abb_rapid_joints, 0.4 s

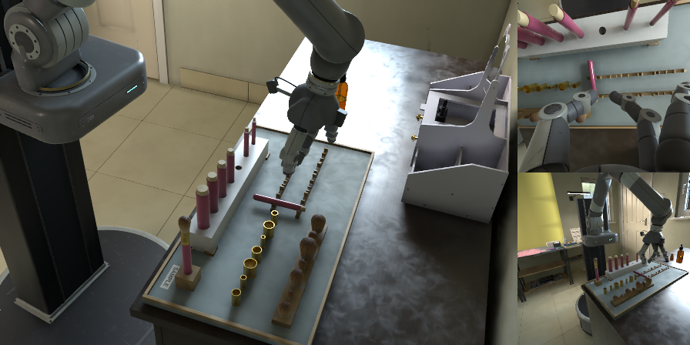R joints -6 36 21 104 -36 65 -72, 516 167 117, -16 -13 -98, -3 99 -13, 20, tips 0 -23 176, 30 122 159, 0 20 178, -30 125 157. Torso joints 719. Base. Camera 893 -697 865, -36 68 -64, 87 49 3
MoveAbsJ [-5.7,35.6,20.8,104.2,-35.9,64.9,-72.4], vmax, fine, tool0;
g_MoveTo 19.7;
Set_thumb [0.0,-22.6,176.0];
Set_index [30.3,122.1,159.4];
Set_middle [0.0,20.4,178.3];
Set_ring [-30.3,125.0,156.6];
Set_torso [718.8];
Set_base [0.0,0.0,0.0];

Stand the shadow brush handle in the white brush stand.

MoveAbsJ [-2.6,50.0,18.2,90.0,-36.0,79.4,-96.3], vmax, fine, tool0;
g_MoveTo 19.8;
Set_thumb [0.0,-22.8,175.9];
Set_index [30.3,126.0,155.5];
Set_middle [0.0,20.5,178.2];
Set_ring [-30.3,124.3,156.4];
